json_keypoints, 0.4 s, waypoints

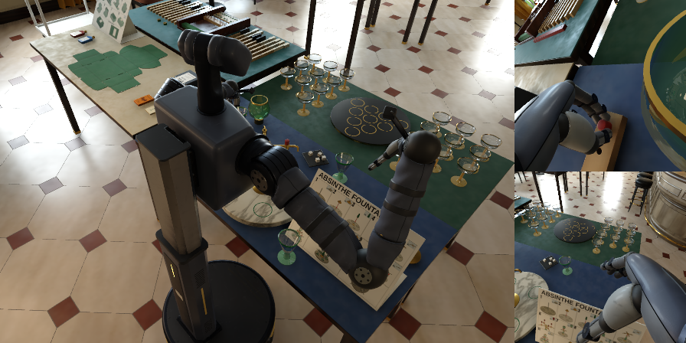R 330 -391 521, -1 50 -87, 100 0 0, 96, tips 15 -12 123, 21 106 124, 4 106 125, -13 107 122, -28 104 102. L 617 576 40, 0 0 -100, -70 -71 -1, 10, tips 15 -32 124, 24 -56 125, 7 -58 126, -10 -40 63, -21 -40 57. Base. Camera -445 -698 1193, 50 52 -70, 73 -68 2
{"right": {"points": [330.4, -451.3, 625.0, 271.6, -391.7, 521.3, 387.6, -391.1, 520.8], "thumb": [15.0, -12.1, 123.0], "index": [21.1, 105.7, 124.2], "middle": [4.0, 106.4, 125.3], "ring": [-12.5, 106.7, 121.6], "little": [-28.1, 104.4, 102.2]}, "left": {"points": [616.7, 575.8, 160.3, 606.6, 565.4, 40.2, 627.8, 587.1, 40.4], "thumb": [15.2, -31.9, 124.2], "index": [23.6, -56.2, 125.2], "middle": [6.7, -58.1, 125.5], "ring": [-9.6, -40.1, 62.9], "little": [-20.9, -39.7, 57.1]}, "base": [0.0, 0.0, 0.000]}

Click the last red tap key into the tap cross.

{"right": {"points": [331.0, -450.5, 625.2, 272.4, -391.2, 521.2, 388.4, -390.6, 520.9], "thumb": [14.9, -12.0, 123.1], "index": [21.1, 105.6, 124.3], "middle": [3.9, 106.3, 125.3], "ring": [-12.6, 106.7, 121.6], "little": [-28.2, 104.3, 102.2]}, "left": {"points": [616.5, 576.0, 186.3, 610.2, 569.2, 66.3, 624.3, 583.3, 66.4], "thumb": [16.2, -42.9, 121.2], "index": [22.5, -51.4, 123.5], "middle": [5.7, -52.0, 123.4], "ring": [-9.6, -40.1, 59.1], "little": [-20.8, -39.9, 54.3]}, "base": [0.1, 0.0, -0.001]}
